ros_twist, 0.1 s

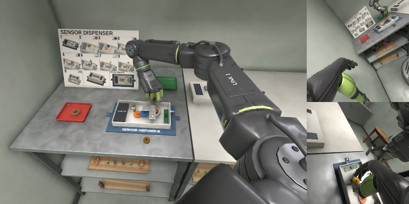R 476 -333 881, 2 1 -100, -100 1 -2, 19, tips 15 29 124, 24 63 125, 6 63 125, -10 43 58, -22 41 53. L 268 415 1075, 0 0 -100, -85 53 0, 96, tips 15 12 123, 21 -106 124, 4 -106 125, -13 -107 122, -28 -104 102. Base. Head -36 45. Camera 88 -47 1344, 57 -41 -71, -59 -81 0

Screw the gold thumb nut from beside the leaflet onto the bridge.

right_twist: {linear: {x: 0.004, y: 0.001, z: -0.016}, angular: {x: 0.00, y: 0.00, z: 0.00}}
right_gripper: {position: 0.004}
right_thumb: {thumb_x: 0.000, thumb_y: 0.000, thumb_z: 0.000}
right_index: {index_x: 0.000, index_y: 0.000, index_z: 0.000}
right_middle: {middle_x: 0.000, middle_y: 0.000, middle_z: 0.000}
right_ring: {ring_x: 0.000, ring_y: 0.000, ring_z: 0.000}
right_little: {little_x: 0.000, little_y: 0.000, little_z: 0.000}
left_twist: {linear: {x: -0.003, y: 0.002, z: 0.000}, angular: {x: 0.00, y: 0.00, z: 0.00}}
left_gripper: {position: 0.096}
left_thumb: {thumb_x: 0.000, thumb_y: 0.000, thumb_z: 0.000}
left_index: {index_x: 0.000, index_y: 0.000, index_z: 0.000}
left_middle: {middle_x: 0.000, middle_y: 0.000, middle_z: 0.000}
left_ring: {ring_x: 0.000, ring_y: 0.000, ring_z: 0.000}
left_little: {little_x: 0.000, little_y: 0.000, little_z: 0.000}
cmd_vel: {linear: {x: 0.000, y: 0.000}, angular: {z: 0.00}}
head: {pan: 0.00, tilt: 0.00}
